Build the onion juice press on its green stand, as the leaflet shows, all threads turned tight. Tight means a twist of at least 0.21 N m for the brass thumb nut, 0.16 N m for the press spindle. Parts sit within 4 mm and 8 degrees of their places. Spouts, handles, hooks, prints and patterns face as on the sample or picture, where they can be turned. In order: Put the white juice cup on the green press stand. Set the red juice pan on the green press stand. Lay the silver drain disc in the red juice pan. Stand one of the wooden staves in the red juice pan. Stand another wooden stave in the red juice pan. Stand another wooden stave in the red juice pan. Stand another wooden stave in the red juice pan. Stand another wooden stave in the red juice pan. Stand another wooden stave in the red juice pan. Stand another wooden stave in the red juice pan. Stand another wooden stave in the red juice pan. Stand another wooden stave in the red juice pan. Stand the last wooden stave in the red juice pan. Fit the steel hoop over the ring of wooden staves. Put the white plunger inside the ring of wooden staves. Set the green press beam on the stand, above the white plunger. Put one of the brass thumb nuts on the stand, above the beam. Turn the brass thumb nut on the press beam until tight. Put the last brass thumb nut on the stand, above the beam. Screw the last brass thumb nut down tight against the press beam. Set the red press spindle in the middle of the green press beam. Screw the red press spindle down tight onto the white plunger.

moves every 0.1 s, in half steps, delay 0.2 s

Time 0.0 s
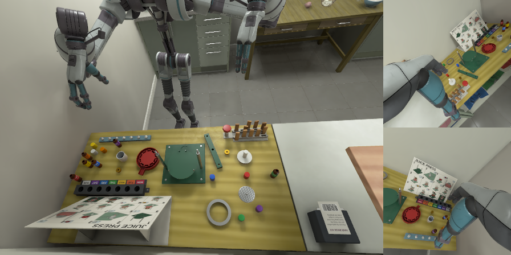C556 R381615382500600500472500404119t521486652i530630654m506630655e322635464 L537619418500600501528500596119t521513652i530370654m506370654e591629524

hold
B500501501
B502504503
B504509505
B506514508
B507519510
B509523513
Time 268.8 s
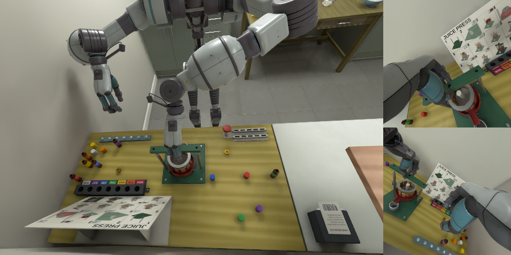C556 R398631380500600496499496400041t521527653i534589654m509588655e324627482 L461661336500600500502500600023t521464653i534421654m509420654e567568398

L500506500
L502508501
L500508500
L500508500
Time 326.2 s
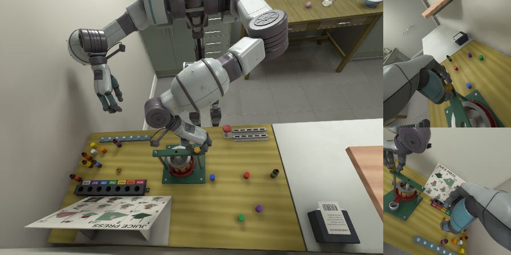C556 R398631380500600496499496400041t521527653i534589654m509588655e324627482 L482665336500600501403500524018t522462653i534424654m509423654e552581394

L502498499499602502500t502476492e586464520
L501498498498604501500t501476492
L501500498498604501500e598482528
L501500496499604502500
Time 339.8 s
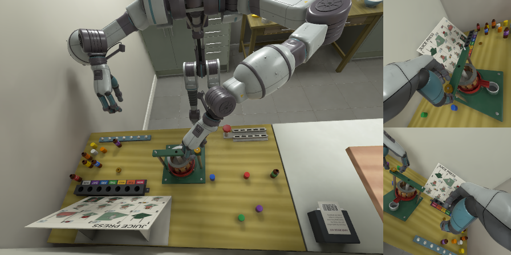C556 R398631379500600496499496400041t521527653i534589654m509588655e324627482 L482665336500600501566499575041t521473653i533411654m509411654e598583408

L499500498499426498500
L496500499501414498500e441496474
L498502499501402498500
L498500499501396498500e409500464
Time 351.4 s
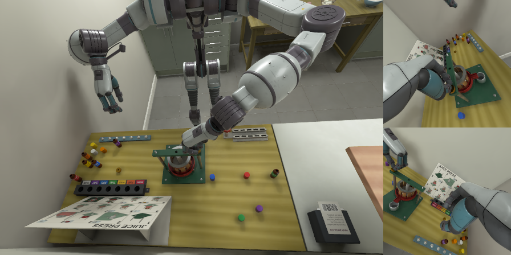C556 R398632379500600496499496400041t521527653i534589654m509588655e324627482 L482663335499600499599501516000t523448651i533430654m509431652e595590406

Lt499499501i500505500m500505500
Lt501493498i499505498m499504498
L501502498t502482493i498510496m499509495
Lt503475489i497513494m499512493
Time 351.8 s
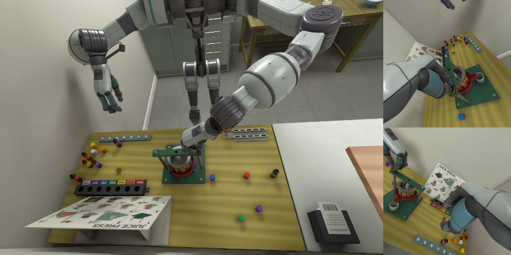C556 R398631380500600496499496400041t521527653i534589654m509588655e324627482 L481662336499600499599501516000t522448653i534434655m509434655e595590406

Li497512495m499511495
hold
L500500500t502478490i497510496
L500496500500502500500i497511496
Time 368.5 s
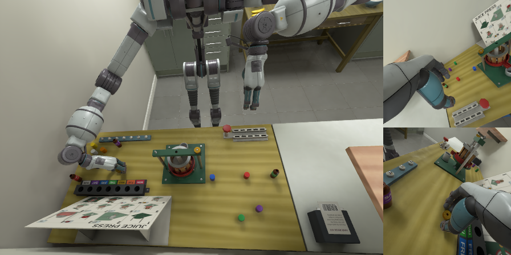C556 R364718337499600500600501491035t521530653i534586655m509585655e358652442 L537637376500600500503500600059t521482653i534402655m509402655e644577453

Rt500511500i500490500m500495500
Rt500505500i500495500m500495500
Rt501504499i500499500m500497499
R501504498t502514495i499495498m499492497
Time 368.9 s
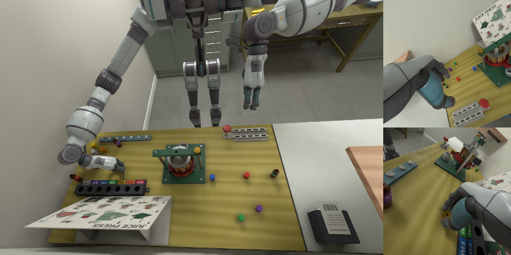C556 R364718337499600500600501491021t521537654i534577655m509578655e358652442 L538637376500600499503501600059t521482653i534402655m509402655e644577453

Rt503523492i498491497m499489495
Rt502522493
Rt502523492i498490496m500488495
Rt502524492i498489496
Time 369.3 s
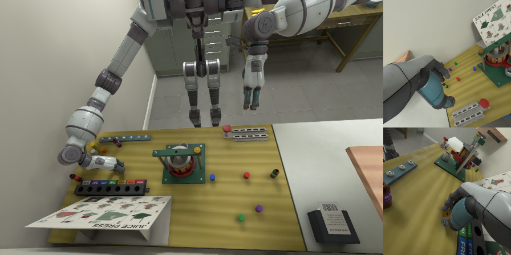C556 R364718337500600500600500491017t522539653i533576654m509577654e359652442 L537637376500600500503500600059t521482653i534402655m509402655e644577453

hold
Rm499487494
Re487486502
Re479472502
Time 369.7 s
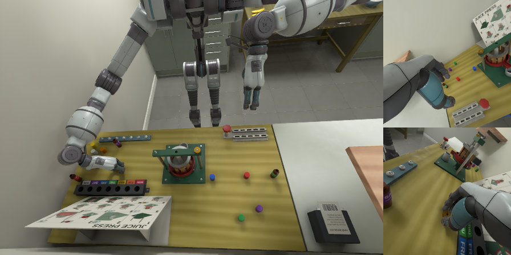C556 R364718337500600500600500491017t522539653i533576654m509577654e359652442 L537636376500600499503501600059t521482653i534402655m509402655e644577453

Re477468501
Re481468501
Re482468499
Rt501524491m500488495e484468497
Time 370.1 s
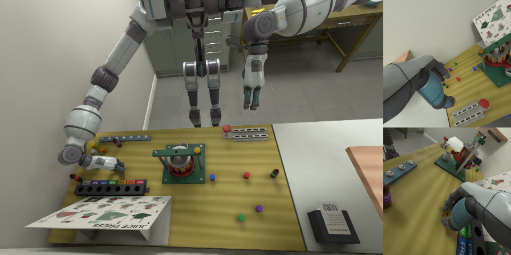C556 R364718337499600500600501491017t522540653i533576654m508577654e354646442 L538637376500600500503500600059t521482653i534402655m509402655e644577453

Re484468497
Re487468496
Re489470497
Re491470495
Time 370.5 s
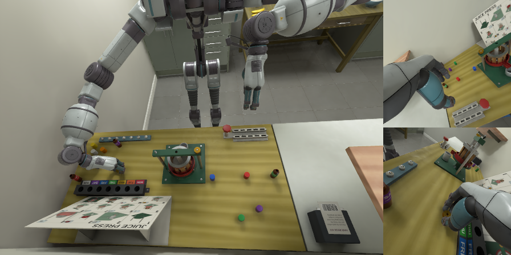C556 R364718337499600500600501491017t522540652i533576654m509577654e351639441 L537637376500600500503500600059t521482653i534402655m509402655e644577453

Re492468493
Re492468493
Re494470494
Rt500523492
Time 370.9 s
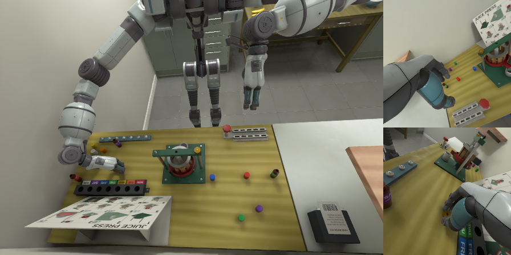C556 R364718337500600500600500491017t522540652i533576654m509577654e349632439 L537636376500600499503501600059t521482653i534402655m509402655e644577453

hold
hold
R500480500
R500458500e485476508
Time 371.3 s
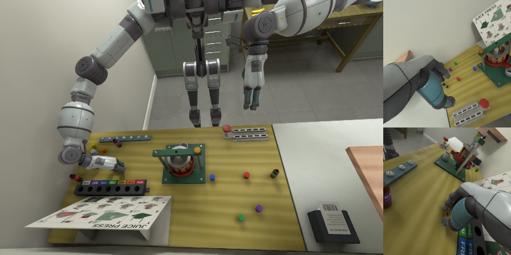C556 R364718337500600500600500491017t521540652i533576654m509577654e348630439 L538636376500600499503501600059t521482653i534402655m509402655e644577453

R500446500e483470509
R499444502e484472510
R499426502e480468511
R503400497501502498500e475458513
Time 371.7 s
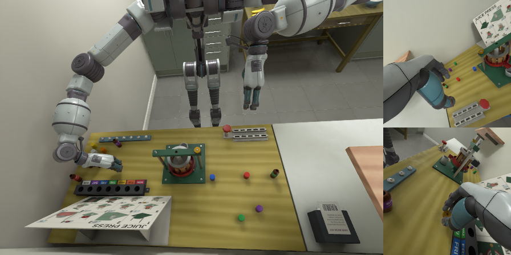C556 R364708337499600500600501491017t521540652i533576654m509577654e345624441 L537636376500600499503500600059t521482653i534402655m509402655e644577453

R515386498501506498500e473452519
R535390500500510500500e472456523
R563402500500520500500e473462525
R587426501502528499500e478472525
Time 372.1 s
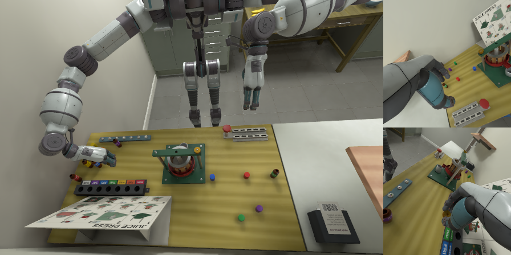C556 R369683337499600499599500485017t521540652i533576654m509577654e339615445 L537636376500600499503501600059t521482653i534402655m509402655e644577453

R605440498501534498500e481476521
R611452498500536500500e487480517
R616456497499538498500e491482508
R616456497499538498500e498478499
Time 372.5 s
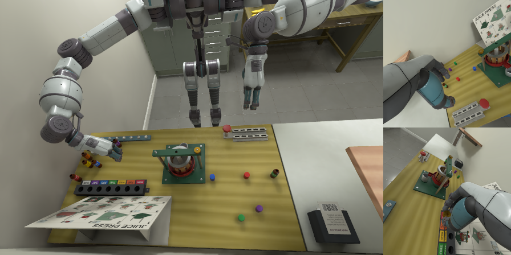C556 R389672337499600501593501464017t521540652i533576654m509577654e335609449 L537637376500600500503500600059t521482653i534402655m509402655e644577453

R615458499499538498500
R615454499498536499500
R611460500500534500500
R603462498499532498500e518478468
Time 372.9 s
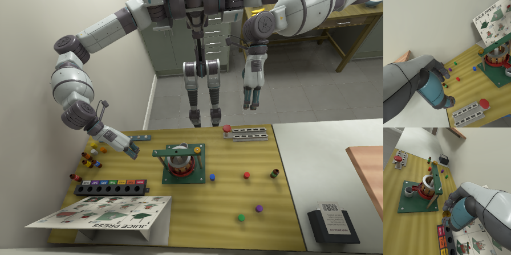C556 R416661337499600500578501437017t521540652i533576654m509577654e336605447 L537636376500600500503500600059t521482653i534402655m509402655e643577453

R587470497499530498500e519478470
R569480500500524500500
R544498501500514500500
R520520502
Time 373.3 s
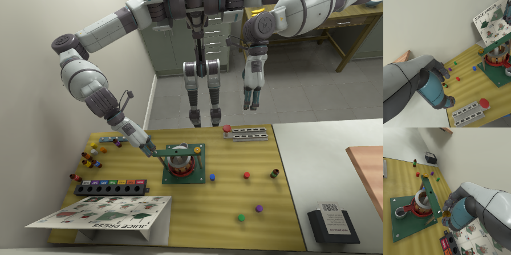C556 R432655336500600500565501424017t521540652i533576654m509577654e340600441 L538636376500600499503501600059t521482653i534402655m509402655e643577453

R504520501499502498500
hold
R498498499
hold
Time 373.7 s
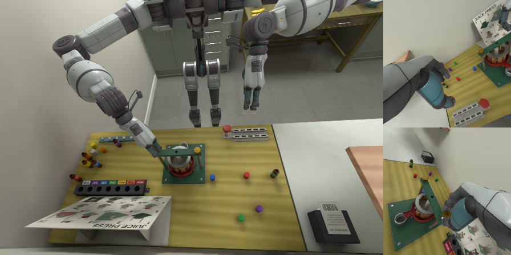C556 R435658336500600500563500422017t521540652i533576654m509577654e341602440 L537636376500600499503501600059t521482653i534402655m509402655e643577453

hold
R501504498
R501510498
R500512500
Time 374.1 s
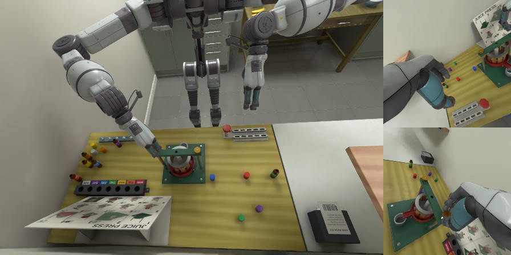C556 R435659336500600500563500422017t521540652i533576654m509577654e341602440 L538636376500600499503501600059t521482653i534402655m509402655e643577453

R500510500
R500510500
R500512500
R499512502
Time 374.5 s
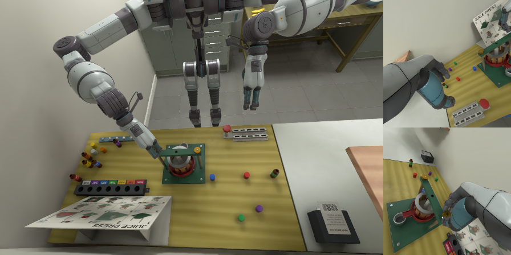C556 R435661336501600500563500422017t521540652i533576654m509577654e341603440 L537636376500600499503501600059t521482653i534402655m509402655e643577453

R500512500
R500510500
R500510500
hold
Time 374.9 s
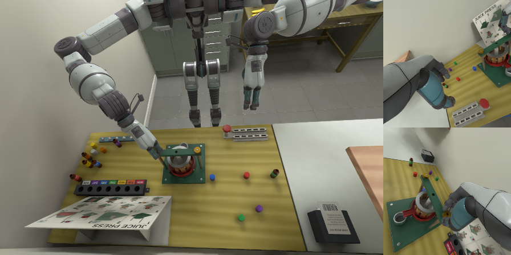C556 R435664336501600500563500422017t521539652i533576654m509577654e341604440 L537637376500600500503500600059t521482653i534402655m509402655e643577453

hold
hold
hold
R501504498502520501500
R500504500502544501500
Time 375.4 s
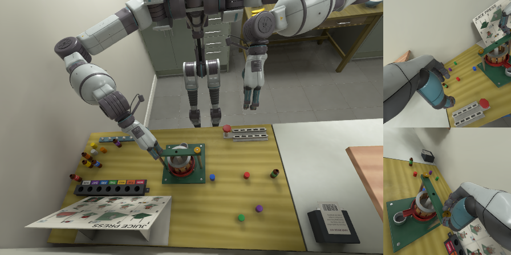C556 R435664336501600500563499422017t521539652i533576654m509577654e341604440 L537637376500600500503500600059t521482653i534402655m509402655e643577453

R502504501499560502500
R502504501499570502500
R502504501499578502500
R500504500499584502500
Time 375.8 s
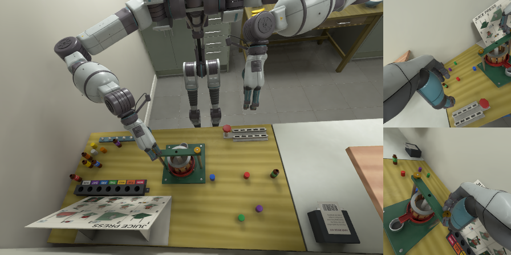C556 R435664336500600500534500406017t520539652i533576654m509577654e342604439 L538637376500600500503500600059t521482653i534402655m509402655e643577453

R501504498499586502500t501523493m499486494
R502504499501586502500e552510445
R500504500501584502500
R500504500501584502500
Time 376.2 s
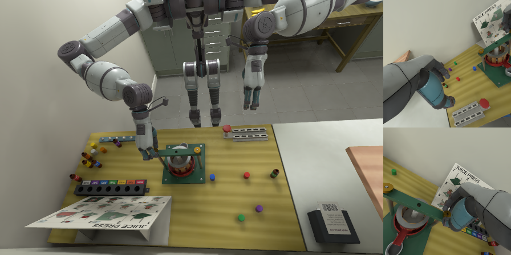C556 R435664336501600500467500406017t519539653i533576654m509577654e350607430 L538637376500600500503500600059t521482653i534402655m509402655e643577453

R500504500501586502500e570512440
R500504500501586502500e575500439
R502504501501584504500e574470441
R502504501503584505500t502520494i499491497m500489495e571442444
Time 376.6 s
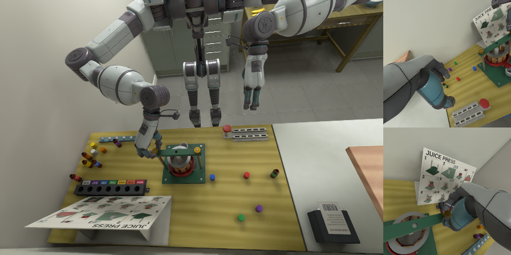C556 R435664336501600499423501436017t519539653i533576654m509577654e363609419 L538637376500600500503500600059t521482653i534402655m509402655e643577453

R500504500501574502500t501508498i500496499m500495498e564438455
R500504500501560502500t500499500i499500500m500499500e550452467
R500502500501536502500i499501500m499500500e531470480
Rt500499500
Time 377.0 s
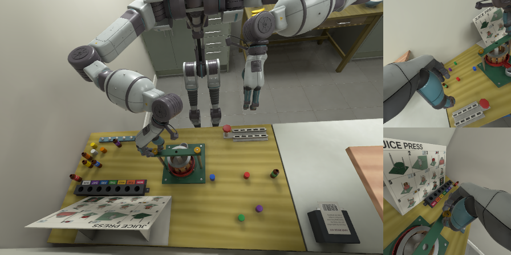C556 R436664336500600499401500487018t520539653i534576654m509578654e376598410 L538637376500600500503500600059t521482653i534402655m509402655e643577453

Ri500501500m500501500
Rt500498500i500502500m500502500
Rt501494500i500507500m501507500
Rt501490500i500512500m501511500
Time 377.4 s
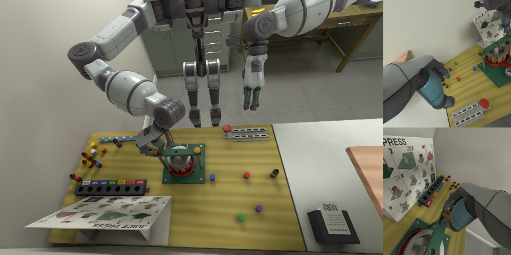C556 R436664336499600500400499498021t519537653i533578654m508579654e377596408 L537637376500600500503500600059t521482653i534402655m509402655e644577453

R500502500500502500500t501492500m501508500
Rt501496500i500504500m500503500
R500500500500492500500e497488503
R500500500500470500500e480472511
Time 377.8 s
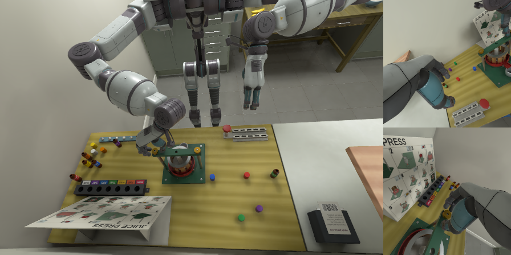C556 R436664336499600500400499499042t520527653i533590654m509589654e378597408 L538636376500600499503501600059t521482653i534402655m509402655e644577453

R498498499501444498500 L500500500
R497502503502420499500e438474538
R495498503501404498500
R496498501501396498500e416480564
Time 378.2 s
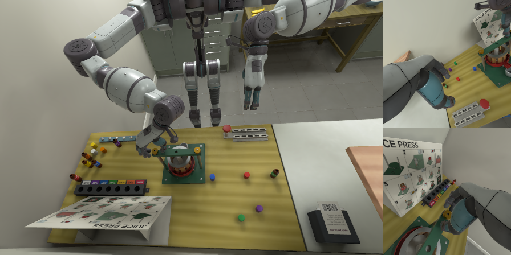C556 R436665336499600501408500462041t521527653i533589654m509589654e370591413 L538637376500600500503500600059t521482653i534402655m509402655e644577453

R498502501501396498500
R498498499499396498500e418494571
R499500502499398496500
R499500502499404496500e437500562
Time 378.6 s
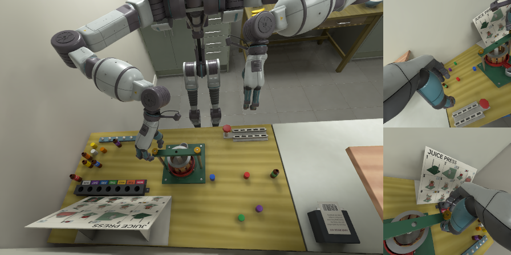C556 R435664336498600501451500413041t521527653i533589654m509589654e354588426 L537636376500600499503501600059t521482653i534402655m509402655e644577453

R498500499499412496500
R498498499499420496500
R498498499501430496500
R499498498501434496500e489498515
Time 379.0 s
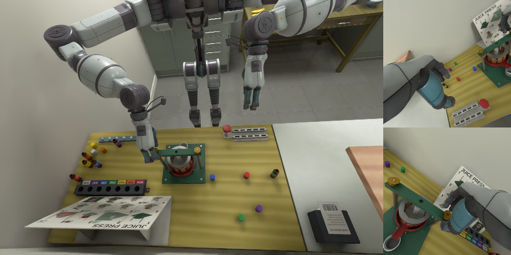C556 R435664336498600500525501403041t521527653i533589654m509589654e344588436 L537636376500600499503501600059t521482653i534402655m509402655e644577453

R499500498501436496500
R499498498499438496500
R501500498501440498500
R501500498501438498500e510556486
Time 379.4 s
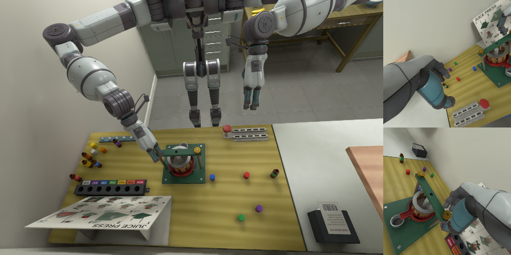C556 R435664336499600500562501422041t521527653i533589654m509589654e343589437 L538636376500600499503501600059t521482653i534402655m509402655e643577453

R501500498501434498500e518584481
R498504499502430499500e529596473
R501500498502428499500e542586465
R501500498502432499500
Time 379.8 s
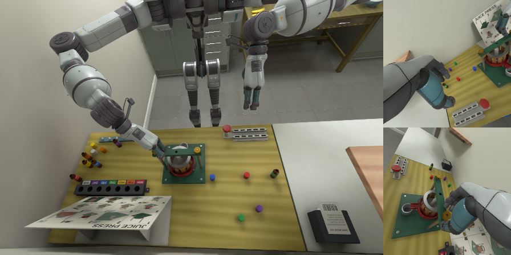C556 R435664336499600499591500459041t521527653i533589654m509589654e346604434 L538637376500600499503500600059t521482653i534402655m509402655e644577453

R500500500502448501500
R500498500502474501500
hold
R499502502
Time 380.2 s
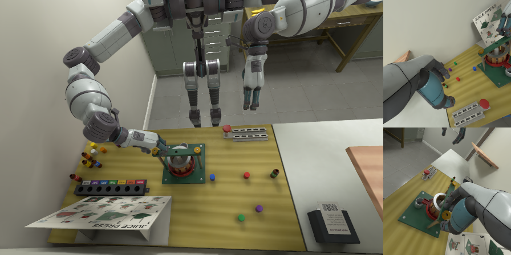C556 R435664336500600499600500501041t521527653i533589654m509589654e353611427 L538636376500600499503501600059t521482653i534402655m509402655e644577453

hold
R500500500
R498496501
R497494503t500504500i500498500m500497500
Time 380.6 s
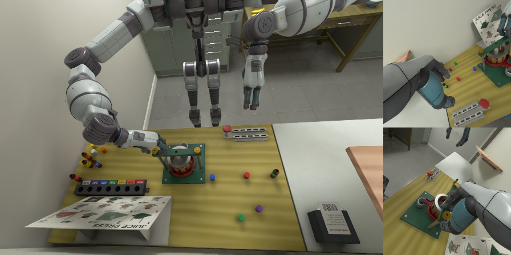C556 R435664336500600500600500502041t521527653i533589654m509589654e354611427 L537636376500600499503501600059t521482653i534402655m509402655e643577453

Rt500506500i500496500m500496500
Rm500496500
Rt500504500i500497500m500496500
Rt500503500i500497500m500496500
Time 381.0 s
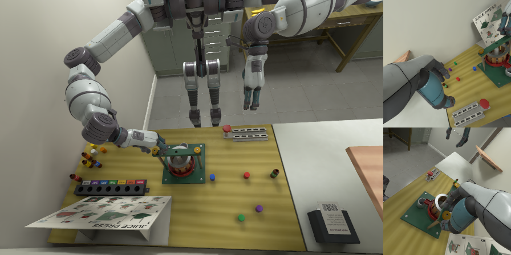C556 R435663336500600500600500501033t521532653i533585654m509585654e353611428 L537636376500600499503501600059t521482653i534402655m509402655e644577453

Rt500503500i500497500m500496500
Rt500503500i500497500m500496500
Rt500503500i500497500m500496500
Rt500504500i500497500m500495500
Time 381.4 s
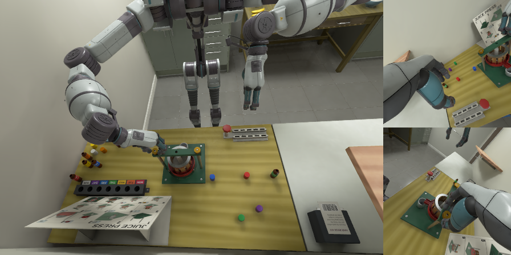C556 R435663336500600500600500501026t521535653i533582654m509580654e353611428 L538637376500600500503500600059t521482653i534402655m509402655e644577453

Rt500499500i500497500m501500500
Ri500497501m500501500
Ri500497501
Ri500495500
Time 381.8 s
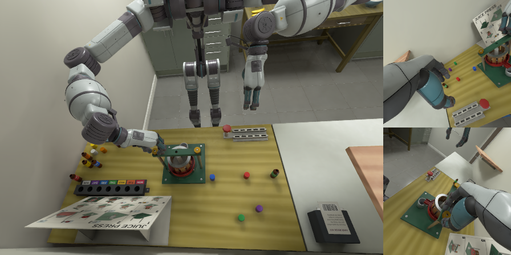C556 R435663336500600500600500501023t521535653i533578655m509579655e353611428 L538637376500600499503501600059t521482653i534402655m509402655e644577453

Rt500501500i500498500m500499500
Rt501508498i500496498m500496498
Rt501513497i499494498m500494498
Rt502515496i499493497m500493497
Rt502516495i498492497m499492497
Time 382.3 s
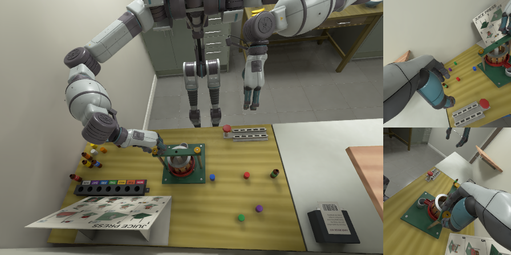C556 R435663336500600500600500501019t521537653i534575654m509578654e353611428 L537637376500600500503500600059t521482653i534402655m509402655e644577453

Rt502517495i498491497
Rm499492497
Rm500492497
hold
